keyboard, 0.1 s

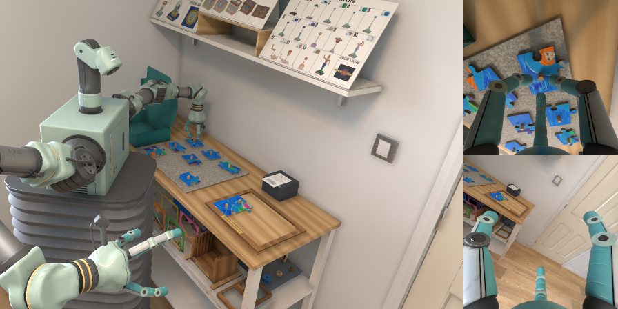R -90 566 631, 70 19 69, 71 -2 -71, 142, tips 0 -82 147, 71 41 147, -71 41 147. L -91 835 1848, 1 100 -1, 66 0 75, 32, tips 0 24 147, 21 -12 146, -21 -12 146. Base. Camera 1710, 6 44 89, 99 -12 0

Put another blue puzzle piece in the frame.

L> x1
